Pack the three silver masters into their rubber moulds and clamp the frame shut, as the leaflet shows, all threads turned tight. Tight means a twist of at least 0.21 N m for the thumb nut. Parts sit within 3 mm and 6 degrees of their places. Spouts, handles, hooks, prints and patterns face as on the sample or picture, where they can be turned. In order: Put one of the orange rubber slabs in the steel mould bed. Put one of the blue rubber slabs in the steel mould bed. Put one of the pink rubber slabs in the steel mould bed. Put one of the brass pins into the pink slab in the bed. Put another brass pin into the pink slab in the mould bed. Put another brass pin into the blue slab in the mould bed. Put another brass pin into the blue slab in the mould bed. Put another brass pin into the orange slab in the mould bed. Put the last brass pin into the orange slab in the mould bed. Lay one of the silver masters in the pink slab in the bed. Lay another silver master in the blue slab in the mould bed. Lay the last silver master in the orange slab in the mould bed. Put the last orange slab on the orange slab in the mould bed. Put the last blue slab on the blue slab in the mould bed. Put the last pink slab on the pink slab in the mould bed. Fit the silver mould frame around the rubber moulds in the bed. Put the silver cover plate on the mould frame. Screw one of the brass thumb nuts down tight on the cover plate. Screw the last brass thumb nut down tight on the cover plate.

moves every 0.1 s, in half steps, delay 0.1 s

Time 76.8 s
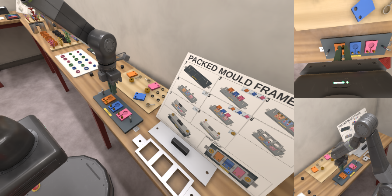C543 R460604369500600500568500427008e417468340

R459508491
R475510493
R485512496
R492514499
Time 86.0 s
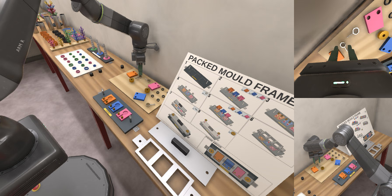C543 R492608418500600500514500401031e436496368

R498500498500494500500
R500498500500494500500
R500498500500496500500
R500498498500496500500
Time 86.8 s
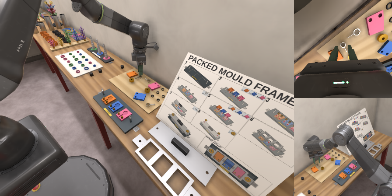C543 R492608418500600500521500402031e436496368

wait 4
R498514500
R498526500500498500500
R500528498
R500524498
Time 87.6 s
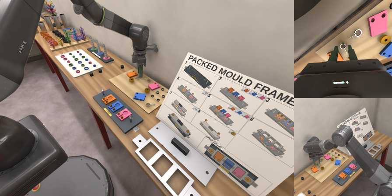C543 R492612419500600500522500402031e437497369

hold
R498502498
R498498498500500498469
hold
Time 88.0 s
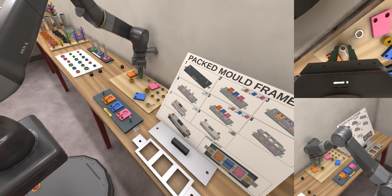C543 R492615418500600500522500402031e437499370

hold
hold
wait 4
R500492498
R499484494
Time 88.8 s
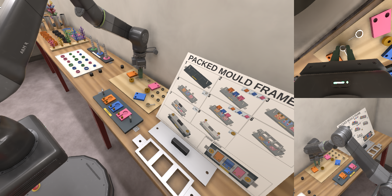C543 R492615419500600500522500403021e437499370

R495468476502498500500
R491458453502496500500
R485464423500494500500
R481478404498494500500
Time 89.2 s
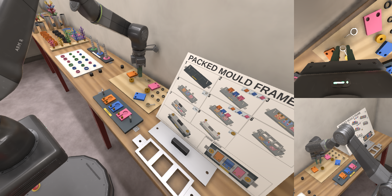C543 R491609414500600501524501403021e435493365

R480488396498494500500
R480492394500494500500
R480496392500492502500
R480498392498492500500
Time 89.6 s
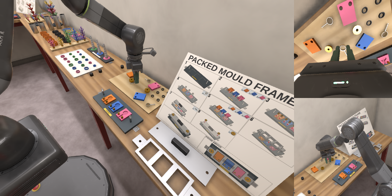C543 R487606392500600500528500404021e433482353

R480500394498492500500
R478500394500494500500
R480500396500494500500
R481500402498494500500
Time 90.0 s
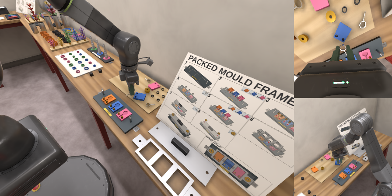C543 R483606368500600500534501406021e431475341

R482504415498494500500
R486506431500494500500
R491508455
R493510473
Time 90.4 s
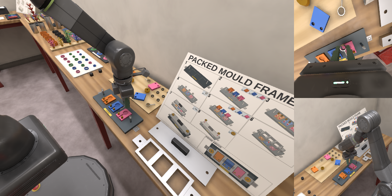C543 R480607349500600500538501408021e431471333

R494512485
R497514492
R500510496
R500504498
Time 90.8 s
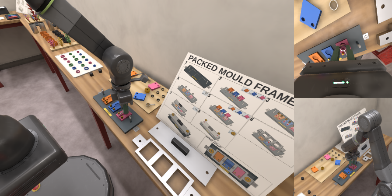C543 R479610345500600500539500408021e433472332

hold
R498500500
hold
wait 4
R498504498500498500500
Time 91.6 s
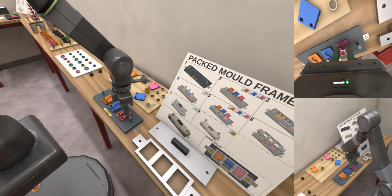C543 R479610345500600500539500408021e433472333

R498508498500496500500
R498510500
R498508500
hold
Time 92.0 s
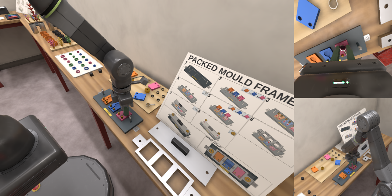C543 R479612345500600500540500408021e434473333

R498500498
hold
hold
R498498500500500500510
R498498500500500500508
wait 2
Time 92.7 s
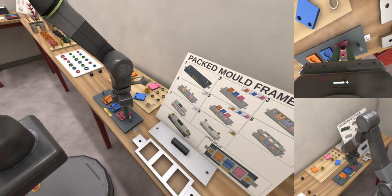C543 R479613345500600500540500408027e435473334

hold
hold
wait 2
R498490498
R502482500
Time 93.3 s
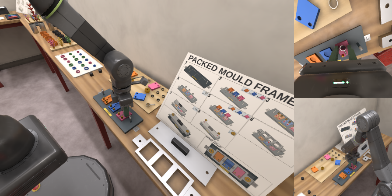C543 R479612345499600500540500408029e435473334

R519470510500496498500
R541462524500492498500
R563470539500490500500
R578486546500488500500
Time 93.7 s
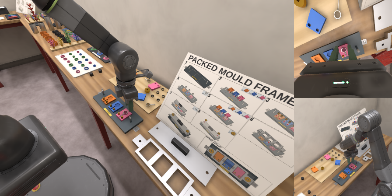C543 R485606349500600500544500410029e433472332

R575498544500488500500
R563504537500488500500
R545506525500492500500
R528508517500496500500
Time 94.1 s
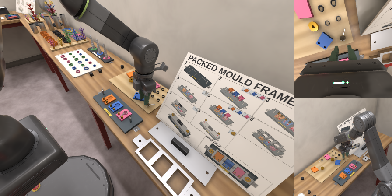C543 R501606358499600500552500414029e441478337

R515508510502498498500
R507510505502498498500
R502508500
R500504500
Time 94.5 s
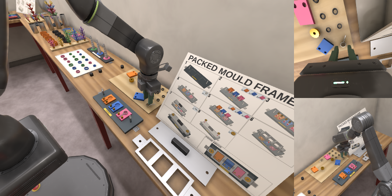C543 R504608360500600500553500415029e444481339

hold
hold
R498512498
R498526498500498500500
R498528498
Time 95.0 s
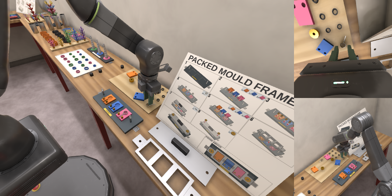C543 R504609360500600500553500415029e445482339

R498522498
R498512500
hold
hold
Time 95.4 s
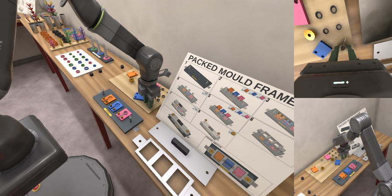C543 R504615360500600500554500416029e448485341

R498498498500500500471
hold
hold
hold
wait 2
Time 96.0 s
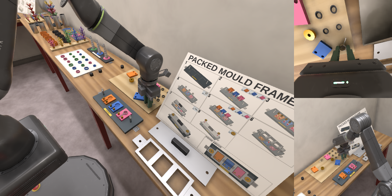C543 R504615360500600500554500416021e448485341

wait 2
R500492500
R498484500500504500500
R488470497500522500500
R475462497500542500500
R466468498500564500500
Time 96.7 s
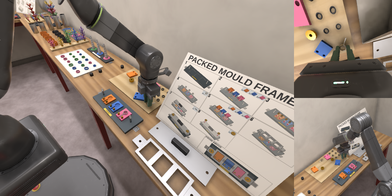C543 R503611360500600500548500412021e446483340

R460480499500578500500
R457486497500584500500
R457490497500586500500
R457494497500586500500
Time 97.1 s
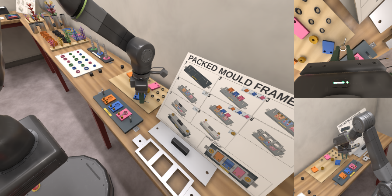C543 R495606359500600500495500400021e439477338

R457496497500584500500
R457496495500584500500
R457498495500586502500
R457500497500586502500
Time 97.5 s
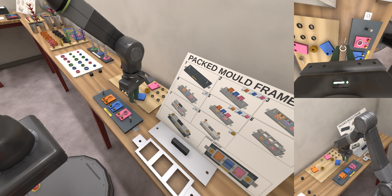C543 R486606358500600500436500423021e433474337

R459500497500584500500
R459500497500580500500
R461500496500574500500
R468502498500566500500
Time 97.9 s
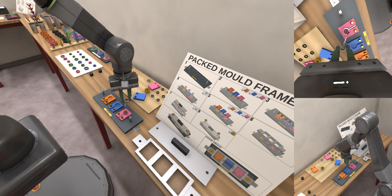C543 R477606358500600500403500476021e429471336

R472504497500558500500
R475504497500548500500
R479502496500540500500
R484502498500532500500
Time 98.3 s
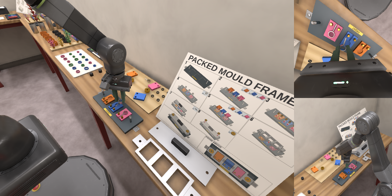C543 R471607357500600500402500520021e426470336

R488504499500524500500
R490504499500518500500
R492506499500514500500
R494508499500510500500
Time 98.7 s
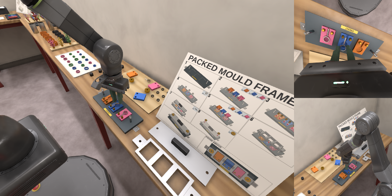C543 R469608357500600500408500539021e425470337

R494512499500508500500
R496510498
hold
R500500498
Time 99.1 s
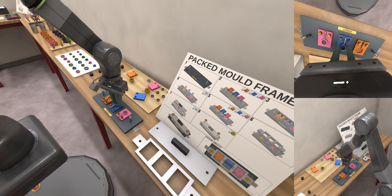C543 R468610357500600500411500545021e426471338

hold
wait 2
R498504498500498500500
R498510498500496500500
R498510500
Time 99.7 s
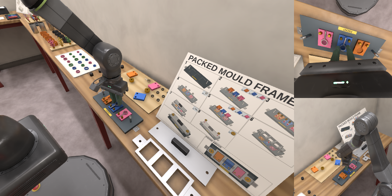C543 R468611357500600500410500544021e426471339

R500508500
hold
hold
hold
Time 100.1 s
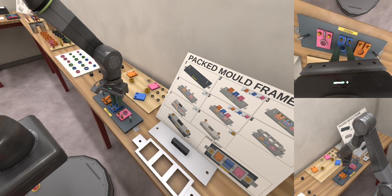C543 R468613357499600500410500543021e428472340

R498500498500500498510
R498498498500500498507
hold
hold
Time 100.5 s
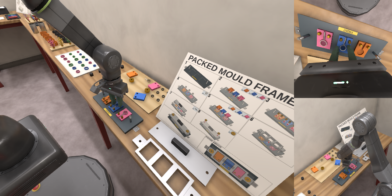C543 R468612357500600500410500543031e427472340

hold
hold
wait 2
R498490500
R500478504500498500503
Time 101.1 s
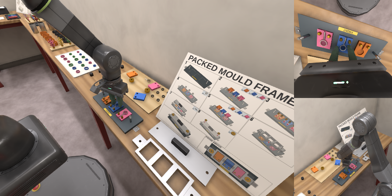C543 R468612357500600500410500543028e427472340

R514468519500486500500
R528466537500474500500
R541476556500462500500
R548486567500454500500
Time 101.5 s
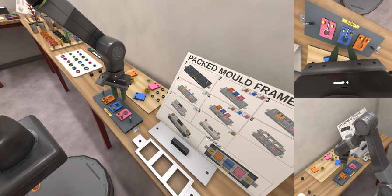C543 R472606363500600500405500530031e425471338

R553494573500452500500
R553496573500452500500
R553498573502450500500
R552498571502450500500
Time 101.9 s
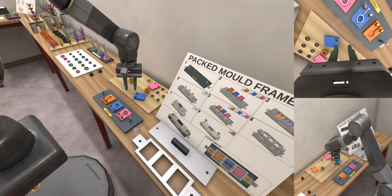C543 R484605379500600499400500494031e430476346

R552500571500450500500
R550500571500452500500
R548500569502454500500
R545500563502456500500
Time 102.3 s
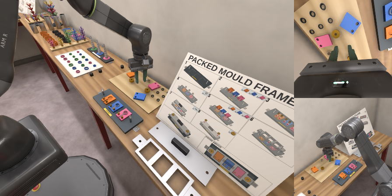C543 R495605395500600499409499458031e437485354

R538502554500462500500
R531504543500470498500
R521506530502480498500
R514506519502488500500
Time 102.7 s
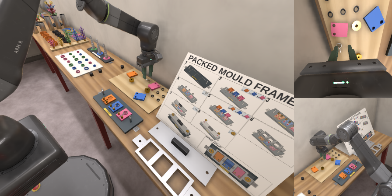C543 R503606406500600499424500435031e441494361

R507508509500492500500
R505508506500496500500
R502506502
hold
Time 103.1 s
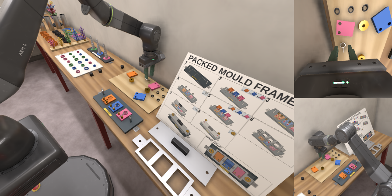C543 R505608408500600500427500431031e443497363

R498500498
hold
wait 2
R498512500
R496526502500502500500
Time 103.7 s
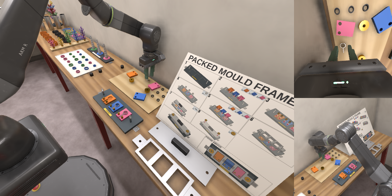C543 R505608408500600500427500432031e443497363

R496530502
R498522500
R498512498
hold
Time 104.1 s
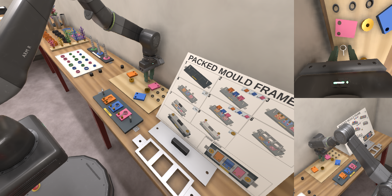C543 R505614409500600500426500432031e445500365

hold
R500498498500500500469
hold
hold
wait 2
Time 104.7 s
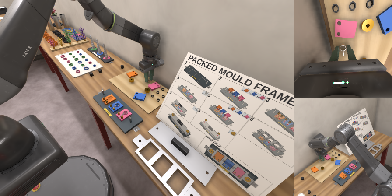C543 R505615409500600500426499432022e445500365

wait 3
R498492500
R496484498502498500500
R485470488502488500500
R471462475500474500500
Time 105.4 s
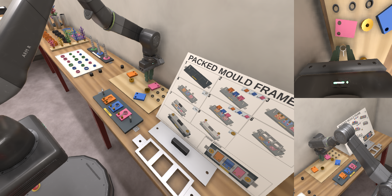C543 R505613409500600500427500432022e444499365

R453464461500458498500
R442476452500446500500
R436486447498442500500
R434492447498440500500
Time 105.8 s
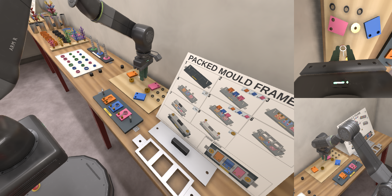C543 R496606401500600501450501413022e438489358

R434496447500440500500
R435498445500440500500
R435498445498440500500
R434498447498440500500
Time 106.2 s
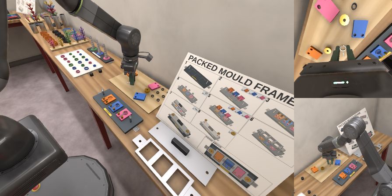C543 R482606389501600500493501400022e430480352

R436498447500440502500
R438500447500440502500
R442502452500446500500
R449504459500454500500
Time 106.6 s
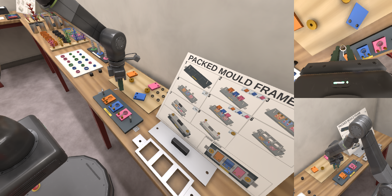C543 R468606378500600500538500408022e422473346

R460506466498464500500
R469506473500472500500
R478506482500480500500
R487506489500488500500
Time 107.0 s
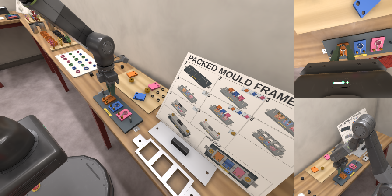C543 R459607370500600500563500422022e418470342

R493510493500492500500
R495514494
R498510496
R498506498
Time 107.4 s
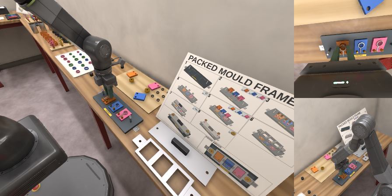C543 R457609369500600500568500427022e419470343

hold
hold
hold
R500504500500498500500
R500508500500496500500
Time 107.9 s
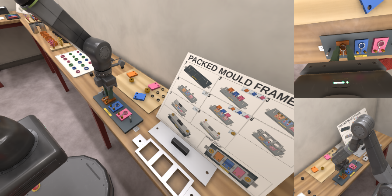C543 R457610369500600500568500427022e419471344

R500510498500496500500
R498508498
hold
hold
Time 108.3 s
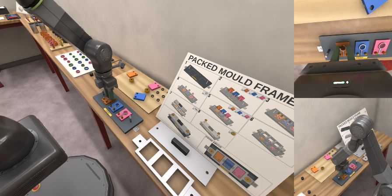C543 R457613369500600500570500429022e420472346

hold
R500498498500500500510
R500498498500500500507
hold
hold
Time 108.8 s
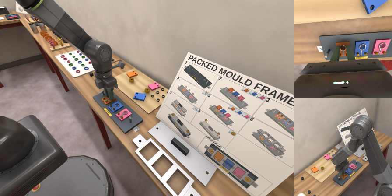C543 R457613369500600500570500429030e420472346

hold
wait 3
R498488498
R498476498
R500460500
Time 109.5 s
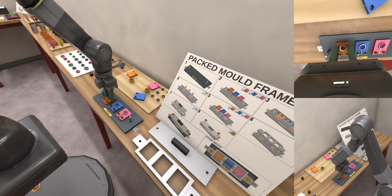C543 R457612369500600500570500429029e420472345

R503450506500496500537
R514456533500476500500
R525470564500452500500
R532484583500440500500
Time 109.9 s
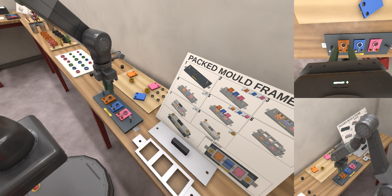C543 R458602372500600500575500434029e416468340

R534494587500438500500
R534498587500438500500
R534498587500438500500
R534500585502438500500
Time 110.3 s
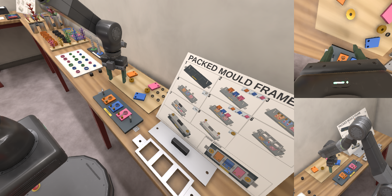C543 R465600390500600500597500475066e419473349

R534502585502438500500
R534502583502440500500
R531506579502442500500
R526510568500450498500
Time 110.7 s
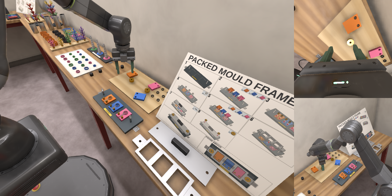C543 R473601409499600500598501521066e424482360

R522514556500460498500
R516514538502470500500
R511516525502480500500
R506516513502490500500
